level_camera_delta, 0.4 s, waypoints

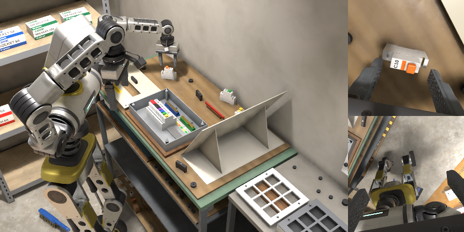R -185 748 969, 0 100 0, -19 0 -98, 110. L -61 1171 1764, 0 100 0, -97 0 25, 64. Base. Camera 1281, -2 66 76, 100 3 0

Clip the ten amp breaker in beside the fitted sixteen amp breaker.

R500500500 L501540500501500500500 B500500500
